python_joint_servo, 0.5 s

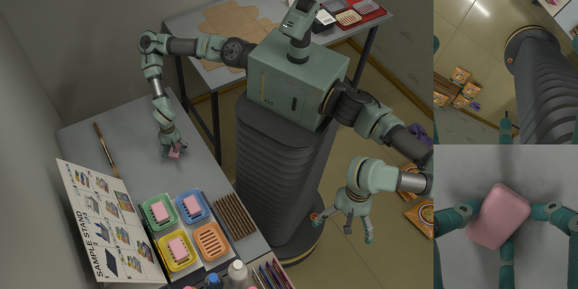R joints 44 78 -85 123 77 -74 136, 284 -388 14, 0 0 -100, 47 -88 0, 54, tips 0 -38 146, 29 20 146, -27 17 145. L joints 113 73 -86 124 -121 137 -41, 343 359 378, 0 0 -100, 72 -70 -1, 142, tips 0 82 147, 71 -41 147, -71 -41 147. Torso joints 453. Base. Camera 913 393 1419, -44 -37 -82, -60 80 -4
right.servo_j([0.761, 1.353, -1.485, 2.153, 1.350, -1.292, 2.377])
right.gripper.move(0.054)
right.move_thumb(0.000, -0.038, 0.146)
right.move_index(0.029, 0.020, 0.146)
right.move_middle(-0.027, 0.017, 0.145)
left.servo_j([1.965, 1.267, -1.495, 2.164, -2.118, 2.397, -0.722])
left.gripper.move(0.142)
left.move_thumb(0.000, 0.082, 0.147)
left.move_index(0.071, -0.041, 0.147)
left.move_middle(-0.071, -0.041, 0.147)
torso.move(0.453)
base.move(0.000, 0.000, 0.000)

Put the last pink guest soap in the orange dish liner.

right.servo_j([0.936, 1.267, -1.425, 2.268, 1.595, -1.598, 2.501])
right.gripper.move(0.040)
right.move_thumb(0.000, -0.024, 0.143)
right.move_index(0.021, 0.007, 0.143)
right.move_middle(-0.024, 0.010, 0.144)
left.servo_j([1.964, 1.267, -1.496, 2.162, -2.119, 2.396, -0.723])
